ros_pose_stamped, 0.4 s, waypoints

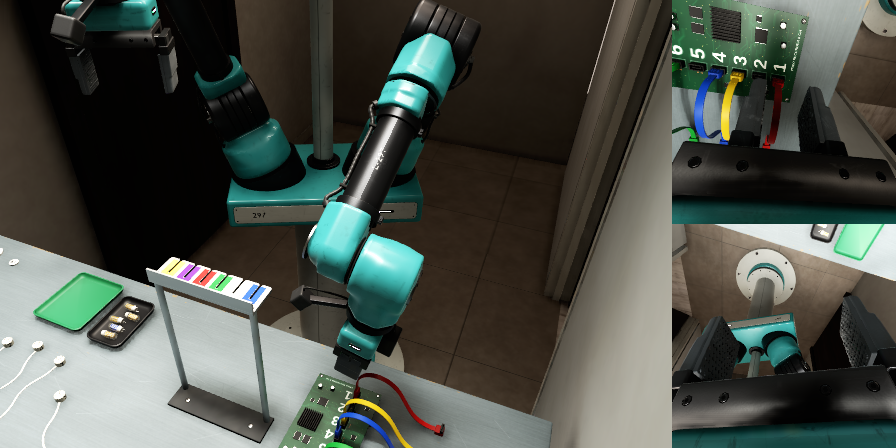R 537 -266 479, 0 0 -100, 0 -100 0, 94. L 696 23 100, -10 -21 -97, -90 44 0, 32. Camera 1226 -31 744, -80 4 -59, 5 100 0
right_pose: {position: {x: 0.5372, y: -0.2657, z: 0.4788}, orientation: {x: 1.000, y: 0.000, z: 0.000, w: 0.000}}
right_gripper: {position: 0.0940}
left_pose: {position: {x: 0.6963, y: 0.0227, z: 0.1003}, orientation: {x: 0.524, y: -0.844, z: 0.061, w: 0.098}}
left_gripper: {position: 0.0317}

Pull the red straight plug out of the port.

right_pose: {position: {x: 0.5373, y: -0.2657, z: 0.4788}, orientation: {x: 1.000, y: 0.000, z: 0.000, w: 0.000}}
left_pose: {position: {x: 0.7009, y: 0.0250, z: 0.0326}, orientation: {x: 0.523, y: -0.845, z: 0.063, w: 0.095}}
left_gripper: {position: 0.0247}
